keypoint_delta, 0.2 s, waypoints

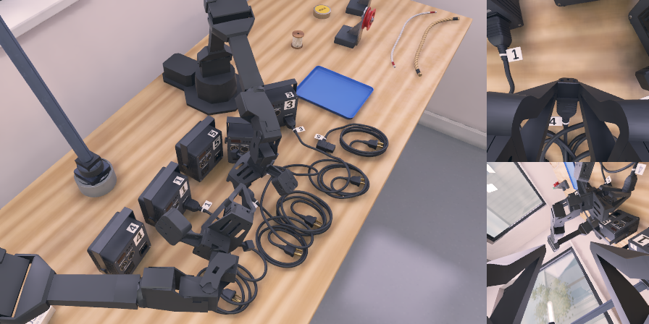R -20 663 457, 16 12 98, -50 87 -2, 55. L -5 875 630, -29 96 0, 62 18 76, 22. Camera 928, 0 78 63, 100 0 0

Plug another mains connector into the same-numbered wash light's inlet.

R502510503496504501500496501 L532492498456489456474481472
